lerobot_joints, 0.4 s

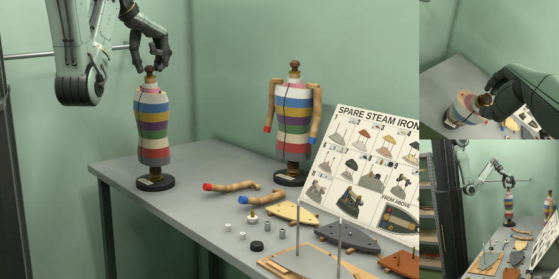R joints -64 1 136 -26 -107 28, 321 333 377, 0 -2 -100, 93 36 -1, 41, tips 20 26 149, 31 86 150, 8 86 150, -14 49 77. Torso joints 825. Base. Camera 43 -1259 598, 27 93 -27, 96 -28 -2
{"j1.pos": -64.0, "j2.pos": 1.0, "j3.pos": 136.4, "j4.pos": -25.6, "j5.pos": -107.5, "j6.pos": 28.1, "grip.pos": 36, "thumb_x.pos": 20.0, "thumb_y.pos": 25.5, "thumb_z.pos": 148.6, "index_x.pos": 30.8, "index_y.pos": 85.6, "index_z.pos": 150.3, "middle_x.pos": 7.7, "middle_y.pos": 85.6, "middle_z.pos": 150.0, "ring_x.pos": -13.6, "ring_y.pos": 49.5, "ring_z.pos": 76.5, "t1.pos": 824.6, "forward.pos": 0.0, "left.pos": 0.0, "turn_left.pos": 0.0}

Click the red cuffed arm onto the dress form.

{"j1.pos": -63.2, "j2.pos": 1.4, "j3.pos": 136.9, "j4.pos": -25.6, "j5.pos": -108.1, "j6.pos": 27.8, "grip.pos": 34, "thumb_x.pos": 19.4, "thumb_y.pos": 27.9, "thumb_z.pos": 148.6, "index_x.pos": 30.7, "index_y.pos": 84.2, "index_z.pos": 150.3, "middle_x.pos": 7.7, "middle_y.pos": 84.0, "middle_z.pos": 150.0, "ring_x.pos": -13.6, "ring_y.pos": 48.0, "ring_z.pos": 79.3, "t1.pos": 824.7, "forward.pos": 0.0, "left.pos": 0.0, "turn_left.pos": 0.0}
